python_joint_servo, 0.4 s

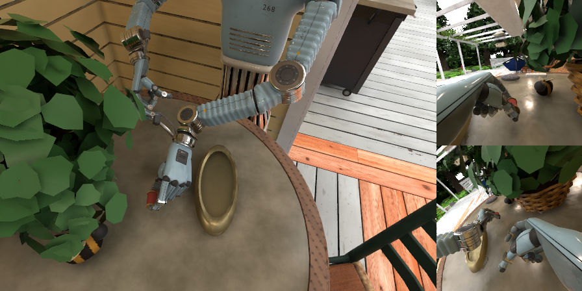R joints -23 56 3 125 79 -35 50, 371 -213 844, -9 89 -44, 92 -9 -38, 60, tips 16 50 128, 25 127 127, 6 127 127, -10 63 72, -21 60 63. L joints 64 8 -87 61 -11 -67 145, 656 -106 773, 42 -43 -80, -87 -44 -22, 16, tips 17 -60 128, 16 -117 127, 7 -69 80, -9 -62 66, -20 -61 57. Torso joints 369. Camera 925 118 1372, -64 -15 -75, -30 95 7
right.servo_j([-0.403, 0.975, 0.051, 2.190, 1.379, -0.619, 0.869])
right.gripper.move(0.060)
right.move_thumb(0.016, 0.050, 0.128)
right.move_index(0.025, 0.127, 0.127)
right.move_middle(0.006, 0.127, 0.127)
right.move_ring(-0.010, 0.063, 0.072)
right.move_little(-0.021, 0.060, 0.063)
left.servo_j([1.124, 0.142, -1.511, 1.066, -0.196, -1.173, 2.527])
left.gripper.move(0.016)
left.move_thumb(0.017, -0.060, 0.128)
left.move_index(0.016, -0.117, 0.127)
left.move_middle(0.007, -0.069, 0.080)
left.move_ring(-0.009, -0.062, 0.066)
left.move_little(-0.020, -0.061, 0.057)
torso.move(0.369)

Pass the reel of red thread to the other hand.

right.servo_j([-0.321, 0.964, -0.004, 2.174, 1.419, -0.664, 0.934])
right.move_index(0.026, 0.127, 0.127)
right.move_little(-0.020, 0.060, 0.063)
left.servo_j([1.141, 0.446, -1.568, 1.494, -0.248, -1.038, 2.504])
left.gripper.move(0.001)
left.move_thumb(0.016, -0.069, 0.127)
left.move_index(0.017, -0.102, 0.125)
left.move_middle(0.007, -0.068, 0.076)
left.move_ring(-0.009, -0.062, 0.060)
left.move_little(-0.021, -0.061, 0.052)
